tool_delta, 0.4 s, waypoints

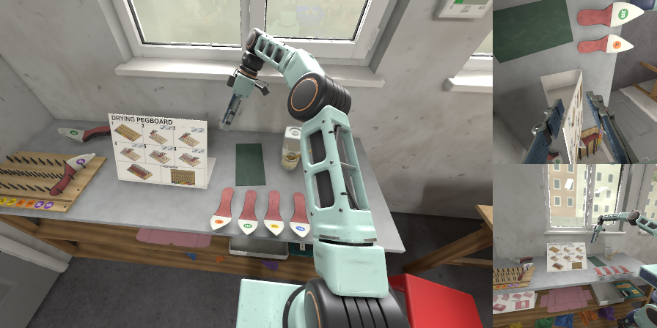R -75 470 624, -42 88 -23, 8 -21 -97, 46. Base. Head 6 49. Camera 757, 0 75 66, 100 0 0

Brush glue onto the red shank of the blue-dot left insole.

R551486487508500560500 B500500500 E499500
